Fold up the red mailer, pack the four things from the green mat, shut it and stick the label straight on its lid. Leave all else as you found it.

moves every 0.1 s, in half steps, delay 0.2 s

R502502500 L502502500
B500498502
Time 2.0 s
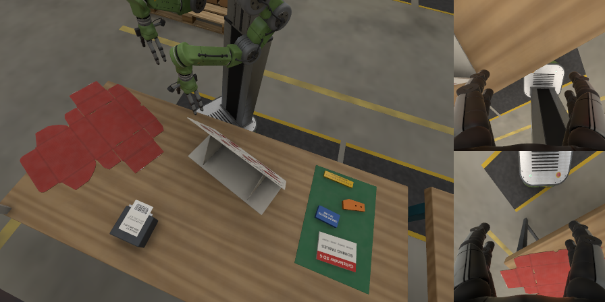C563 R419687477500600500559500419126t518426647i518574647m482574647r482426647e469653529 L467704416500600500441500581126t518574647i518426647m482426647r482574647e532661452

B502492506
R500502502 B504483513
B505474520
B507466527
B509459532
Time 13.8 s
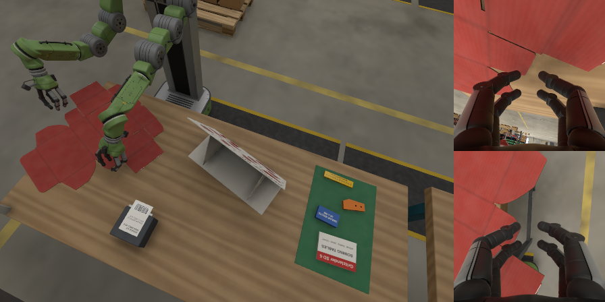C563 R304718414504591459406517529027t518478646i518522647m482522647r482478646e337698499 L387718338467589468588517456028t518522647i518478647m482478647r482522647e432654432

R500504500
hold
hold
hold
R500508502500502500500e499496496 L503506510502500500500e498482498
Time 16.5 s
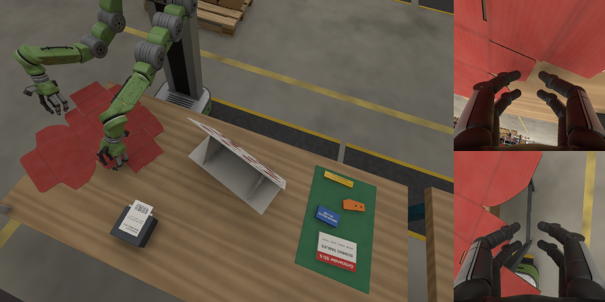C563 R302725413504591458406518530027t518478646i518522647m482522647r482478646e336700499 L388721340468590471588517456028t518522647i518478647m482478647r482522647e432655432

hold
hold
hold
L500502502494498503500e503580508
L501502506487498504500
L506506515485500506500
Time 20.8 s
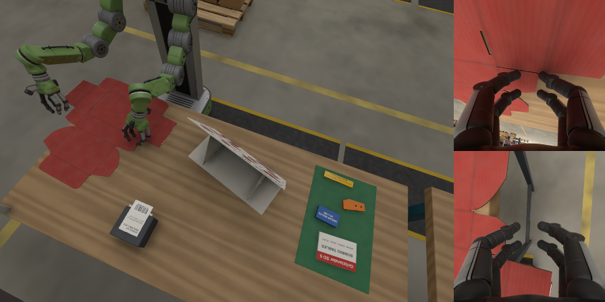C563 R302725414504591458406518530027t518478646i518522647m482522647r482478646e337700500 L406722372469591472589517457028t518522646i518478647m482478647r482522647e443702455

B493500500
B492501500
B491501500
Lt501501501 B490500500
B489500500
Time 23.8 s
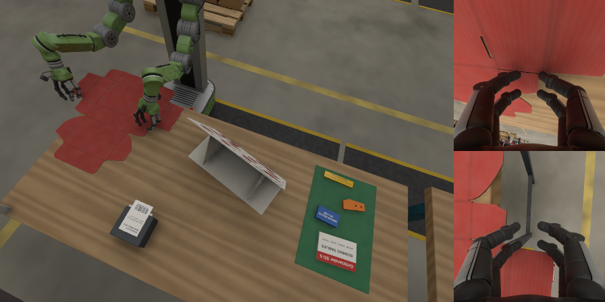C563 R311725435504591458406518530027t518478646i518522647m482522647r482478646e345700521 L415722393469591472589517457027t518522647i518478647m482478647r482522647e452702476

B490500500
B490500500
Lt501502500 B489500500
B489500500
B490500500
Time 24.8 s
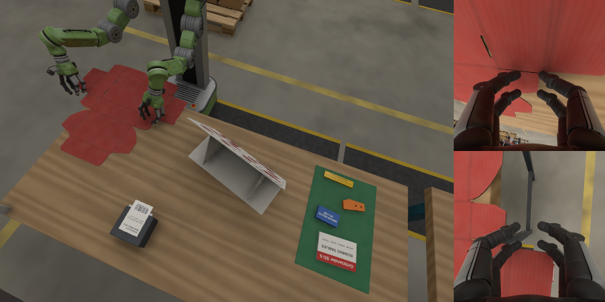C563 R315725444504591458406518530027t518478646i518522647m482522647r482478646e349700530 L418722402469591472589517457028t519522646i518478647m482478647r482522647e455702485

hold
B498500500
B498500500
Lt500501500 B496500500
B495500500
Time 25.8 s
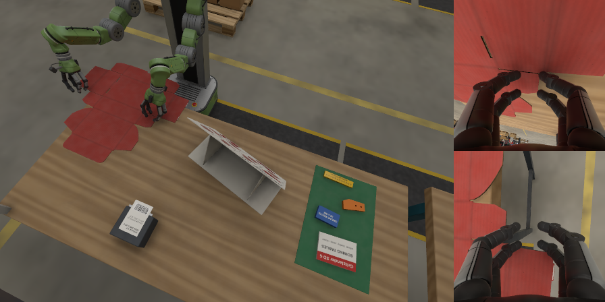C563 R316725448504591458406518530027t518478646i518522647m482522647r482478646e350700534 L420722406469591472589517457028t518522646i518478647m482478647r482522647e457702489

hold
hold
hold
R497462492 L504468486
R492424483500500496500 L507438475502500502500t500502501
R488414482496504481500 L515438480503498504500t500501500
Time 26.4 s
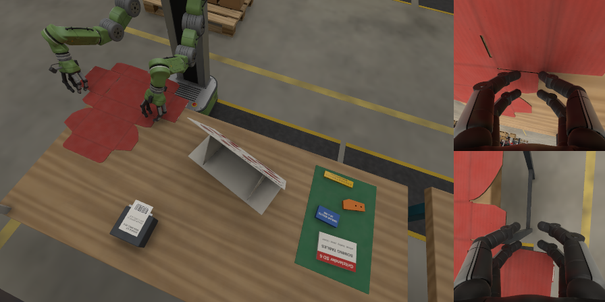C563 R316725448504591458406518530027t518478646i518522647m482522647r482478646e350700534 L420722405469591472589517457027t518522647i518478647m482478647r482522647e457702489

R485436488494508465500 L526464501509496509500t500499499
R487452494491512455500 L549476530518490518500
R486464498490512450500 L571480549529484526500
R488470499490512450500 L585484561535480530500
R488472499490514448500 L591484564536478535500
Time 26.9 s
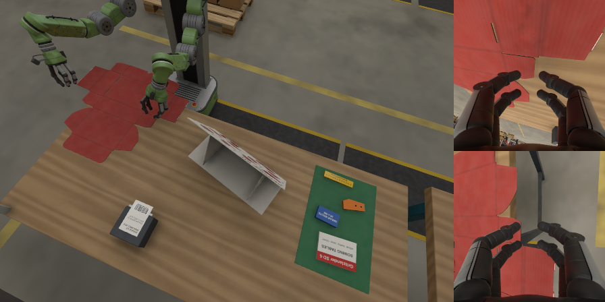C563 R313708443521587455414538534027t518478646i518522647m482522647r482478646e342686529 L426710404464591478589526462028t518522647i518478647m482478647r482522647e460694483

R490474497490514448500 L592486568538480535500
R488476499490514448500 L588488571538482535500
R488474499490512448500e465490508 L570498583530488534500t500496499i500506498m500506498r500494498
R490476499490512452500 L553510597520494533500t500499500i500501500m500501500r500499500
R494484501491508471500 L533518605510500531500t500497499i500505499m500505499r500495499
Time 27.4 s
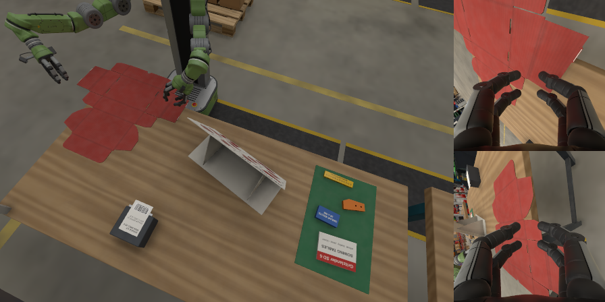C563 R311700442550566444444574537027t518478646i518522647m482522647r482478646e331679531 L447706421441581495581559491028t518522646i518478647m482478647r482522647e478691493

L523524608504504531500t500501501i500498501m500498501r500502501
L516530603500502532500
R502502500500500500500 L511540592500502534500
L498554562503512539500
L488568535509522541500
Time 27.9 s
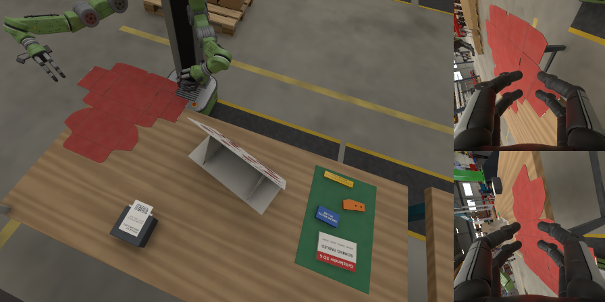C563 R309696442560550438465587536027t518478646i518522647m482522647r482478646e327679533 L456709447421561499561579498024t518521647i518480646m482480646r482520646e482693518

L480578516509524545500
L476584511506520549500
L485562510504512537500
L495528507
hold
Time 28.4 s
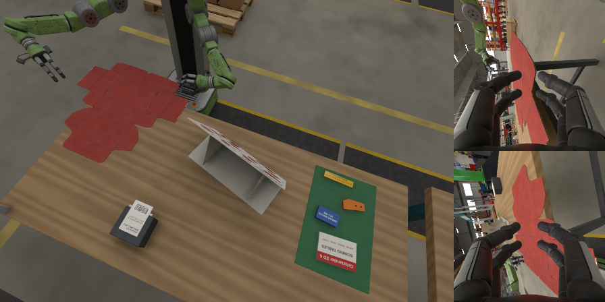C563 R309696441560550438465587536027t518478646i518522647m482522647r482478646e327679533 L452725457405527515526596496026t518521647i518479647m482479647r482521647e484695518

hold
hold
hold
L500502500
L500502500
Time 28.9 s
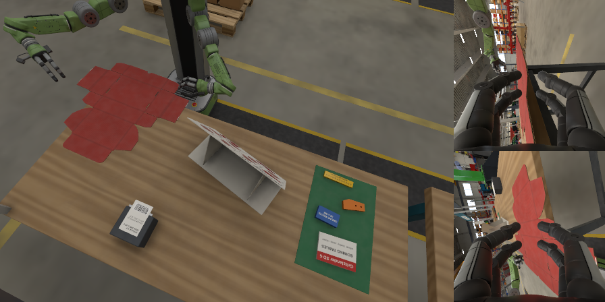C563 R309696442560550438465587536027t518478646i518522647m482522647r482478646e327679533 L452728457403520516520598496026t518521647i518479647m482479647r482521647e485695516

hold
hold
L503502494498500500500
L499504488496502500500
L484502496498508502500
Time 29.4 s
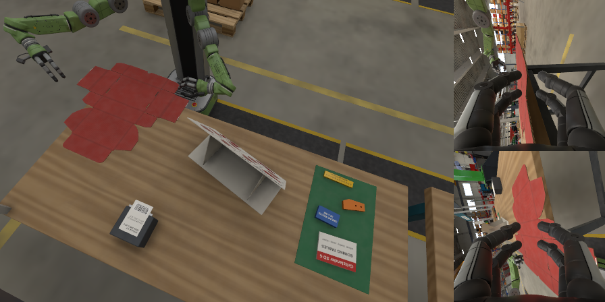C563 R310696442560550438465587536027t518478646i518522647m482522647r482478646e327679533 L451728457403520516520598496026t518521647i518479647m482479647r482521647e485695516

L466502512502510502500
L451500522502508502500
L442502529
L438502531
L436502530
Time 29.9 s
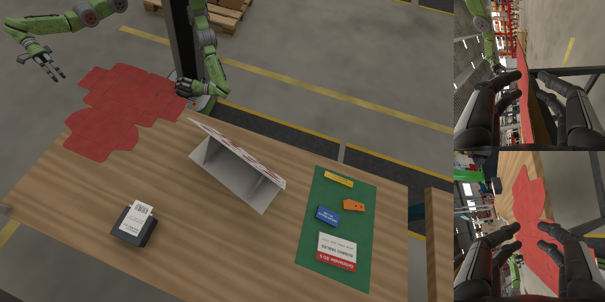C563 R310696441560550438465587536027t518478646i518522647m482522647r482478646e327679533 L444728459404519522518598495026t518521647i518479647m482479647r482521647e483696515

L438500529
L442500527
L464502518
hold
hold
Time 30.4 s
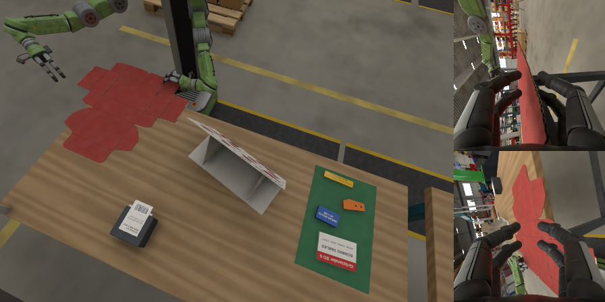C563 R309696442560550438465587536027t518478646i518522647m482522647r482478646e327679533 L428728466404520522519598495026t518521647i518479647m482479647r482521647e476701526

Lt500496500i500503500m500503500r500497500
Lt500494500i500505500m500505500r500495500
Lt500494500
Lt500494500i500505500m500505500r500495500
Lt500494500i500505500m500505500r500495500
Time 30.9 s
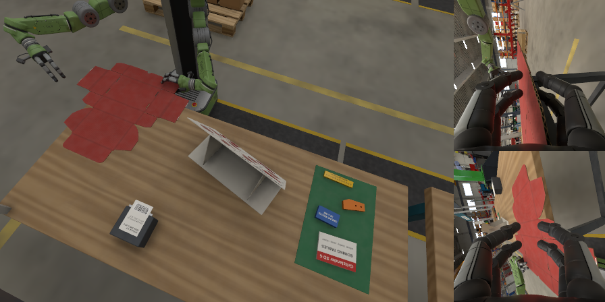C563 R309696441560550438465587536027t518478646i518522647m482522647r482478646e327679533 L427729466404519522518598495018t518517647i518482647m482482647r482518647e475702527

Lt500494500i500505500m500505500r500495500
Lt500494500i500505500m500505500r500495500
Lt500494500i500505500m500505500r500495500
Li500505500m500505500r500495500
Lt500499500i500501500m500503500r500495500
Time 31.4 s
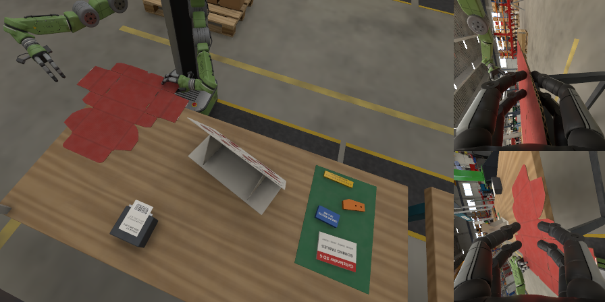C563 R309696442560550438465587536027t518478646i518522647m482522647r482478646e327679533 L427729466404519522518598495003t518508647i518489647m482489647r482511647e475702527

Lt500497499i500502499m500502499r500499500
Lt500488494i500515493m500515493r500487493
Lt500479488i500528484m500528484r500475484
Lt500474483i500536476m500536476r500467477
Li500535477r500469479
Lt500475484i500534478m500534478
hold
Re498498498 L502510500492500503500e500498498
R502504500498500500500 L502520500485500506500
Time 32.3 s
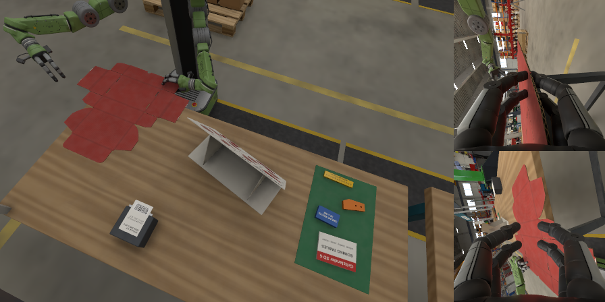C563 R309696442560550438465587536027t518478646i518522647m482522647r482478646e327679533 L427728466404519522518598495000t518504646i518492646m482492646r482505645e475702527

R507520493490502499500 L502524500481498506500
R510536487480502496500 L502524498481498506500
R510548483474502495500 L500524498481500508500
R508548483474502495500 L500524498481500508500
R510548481474502497500 L500524498481500506500
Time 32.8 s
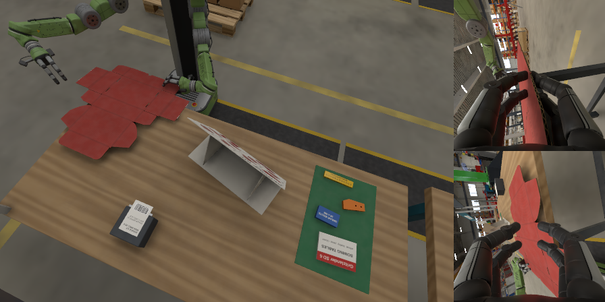C563 R310700440561545434466589530027t518478646i518522647m482522647r482478646e328683534 L427732466403517519513598483000t518504646i518492646m482492646r482505645e475704527

R510546481472504497500 L499522496481500506500
R510548481472504495500 L499522496483498506500
R510544483476504495500 L499522496485498506500
R505528491484502498500 L500516498490500503500
R502512498
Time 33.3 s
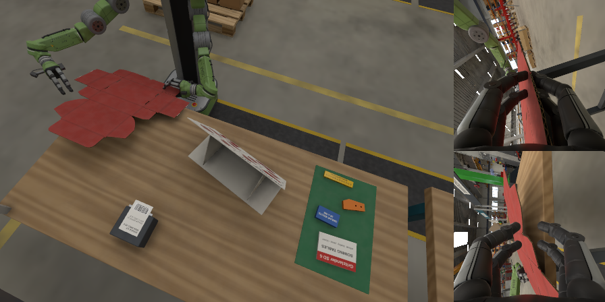C563 R313711434561525425471595508027t518478646i518522647m482522647r482478646e330691535 L427738465402513517506594466000t518504646i518492646m482492646r482505645e476707527

hold
hold
hold
hold
hold
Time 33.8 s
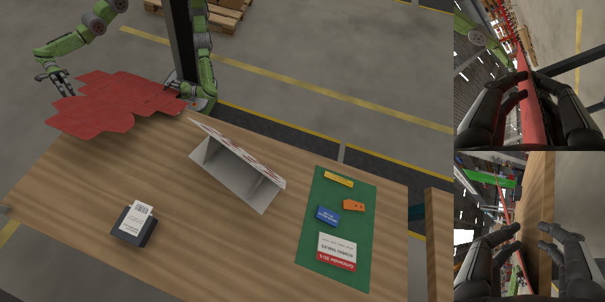C563 R313715433560520423471596502027t518478646i518522647m482522647r482478646e330692535 L426739464402512517505592461000t518504646i518492646m482492646r482505645e476708526

R502498500
hold
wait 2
R508482501489498505500
R518464500479498509500 Lr500470481
R529470495483500510500
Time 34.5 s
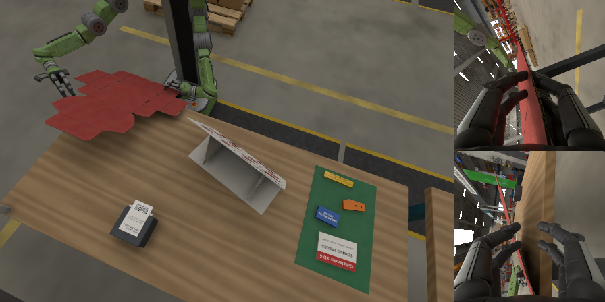C563 R313714433560520423471596502027t518478646i518522647m482522647r482478646e330692535 L426739464402512517505592461000t518505646i518492646m482492646r482505645e476708526

R535488490
R549498482
R559502477
R563502478
R561502479
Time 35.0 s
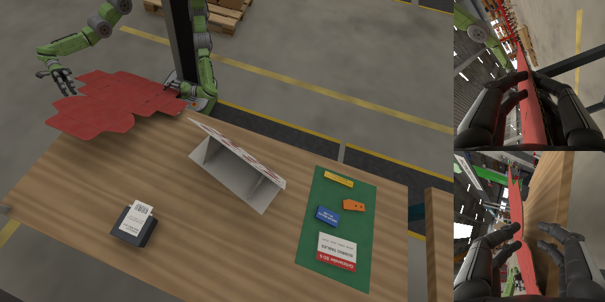C563 R321709430560515421466594493027t518478646i518522647m482522647r482478646e336697536 L426739464402512517505592461000t518505646i518492646m482492646r482505645e476708526

R561502481
R559502483 L500502500
R557502483
R552502484t500503500i500496500m500499500r500502500
R533502490t500505500i500494500r500504500
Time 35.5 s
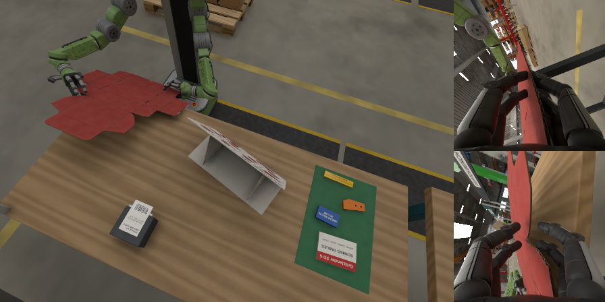C563 R336709425560515421466594493027t518478646i518522647m482522647r482478646e345702536 L426739464402512517505592461000t518505646i518492646m482492646r482505645e476708526

Rr500504500
R502500500t500505500i500494500r500504500 L500502502500500500500
Rt500505500i500494500r500504500
Rt500505500i500494500r500504500
Rt500505500i500494500r500504500
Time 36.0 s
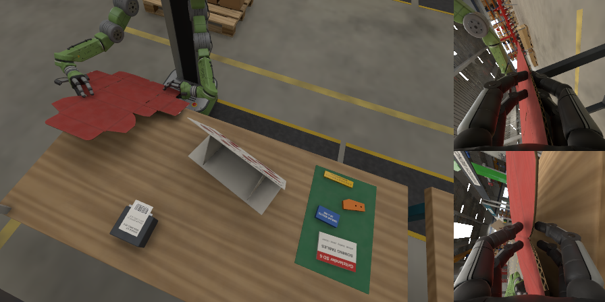C563 R343709422560515421466594492016t518484646i518516647m482521647r482482646e349704536 L427739464402512516505592461000t518505646i518492646m482492646r482505645e476709526

Rt500505500i500494499r500505500
Rt500505500i500494500
R502502502500500500500t500505500i500495500r500505500
Rt500500499i500499500r500505500 L500502500
Rt500499499r500505500
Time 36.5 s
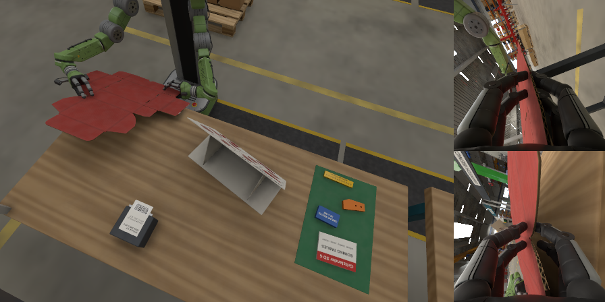C563 R343709422560515421466594492002t518490647i518508647m482521647r482488646e349704536 L427739464402512516505592461000t518504646i518492646m482492646r482505645e476709526

Rr500505500
Rt500511496i500484492m500486495r500512494
Rt500520491i500471483m500473488r500525485
Rt500526486i500462474m500465481r500534476
Rt500523486i500461473m500475486r500531478
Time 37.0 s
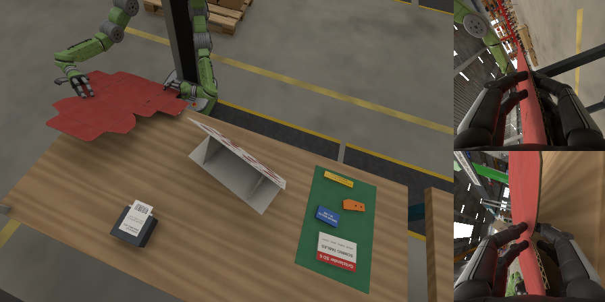C563 R343709422560515421467594492000t518492646i518508647m482519646r482492647e349704536 L427739464402512516504592461000t518504646i518492646m482492646r482505645e476709526

Rr500530480
hold
Rt500521487i500462474
R500500500498498504500 L500500502502500498500
R498504498484490512500 L500490504513498496500
R498506498469484520500 L499480508521496493500
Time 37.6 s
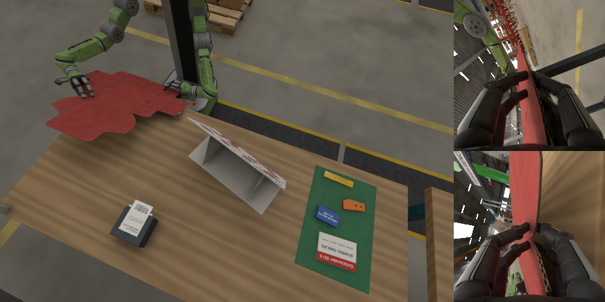C563 R343709422560514421467594492000t518496645i518508647m482509643r482495645e349704536 L427739464402512516504592461000t518505646i518492646m482492646r482505645e476709526

R501502504462480528500 L499478508521498491500
R504494513462480532500 L499480506519498492500
R508492517463480536500 L500480504517498494500
R512494520463480536500t500519489m500479487r500533477 L500480504517498494500
R513496524463482538500 L500480502515500496500
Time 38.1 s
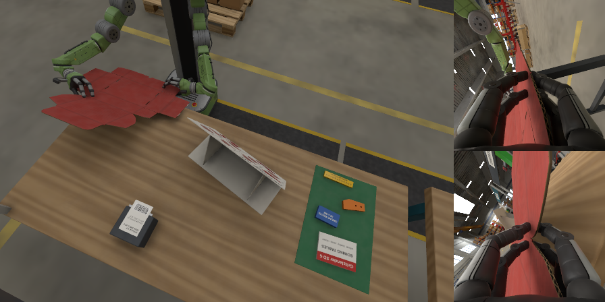C563 R343708423568506427452579462000t519497644i518509647m482507643r482493646e345701532 L426735466403515516511597477000t518505646i518492646m482493646r482505646e475706529

R515500526463482538500 L498482502515500496500
R517502528463484540500t499516491i500459473m500478486 L498484502513498496500
R519502528463484540500 L496486501513498496500
R518504530463486540500m500477485 L496488500511498495500
R518504530463490540500t499515492m500476484 L498492500508500497500
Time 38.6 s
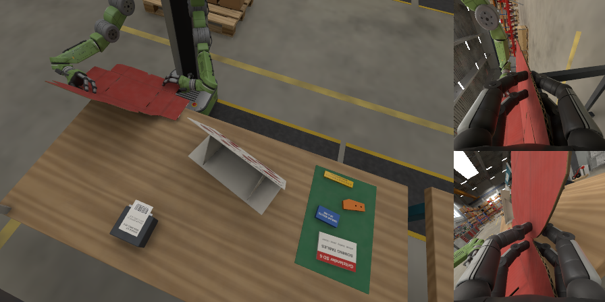C563 R346706428574504433439544435000t519499643i518511647m482508644r482494646e344701532 L427731467403518518516598489000t518504646i518492646m482493646r482506646e475703530

R518506530463492540500 L498494500506500497500
R518506530461490538500 L498496500506498497500
R518508530460490533500t499514493i500458472m500475483 Lt500474483i500533479
R518512532456492529500
R518514532454494527500 L500502500
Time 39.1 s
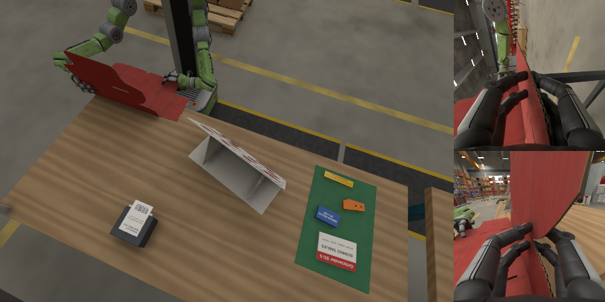C563 R349706436577503437437499423000t519500643i518511647m482509644r482494646e347706537 L426728467404519518519598496000t518505646i518492646m482493646r482505646e475702530

R518514532454492527500
R516514530458488529500
R515516528462484532500e495504495
R515518526464482534500t499513493m500475482r500531478 Le500498496
R513520524463480536500
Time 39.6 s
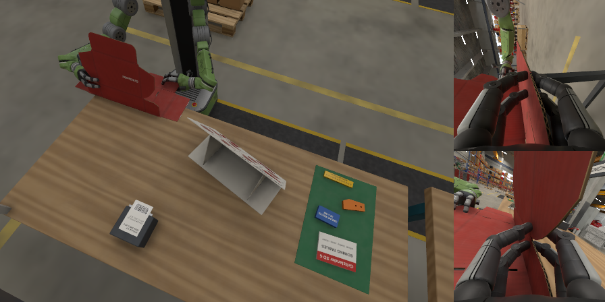C563 R353707444582494443447456428000t519499643i518510647m482509644r482495646e348710541 L426728467403519518519598496000t518504646i518492646m482493646r482506646e475702530

R513520522463482538500
R513522522463486538500
R513526524463490536500
R511526522464492534500 L500500502504502499500
R508518513477496523500 L498492500520502498500
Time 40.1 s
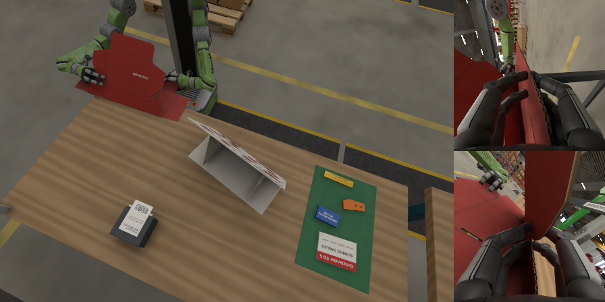C563 R355712451591501458474422443000t519498643i518510647m482508644r482495646e346708538 L426728467403519518519598496000t518504646i518492646m482493646r482506646e475702530

R507510505t500513494i500458471r500530479 L496482498537500496500
L495476495545498495500e500488482
L495476495547498494500e500490482
L493476493547498494500
L491476491547496494500e500488484
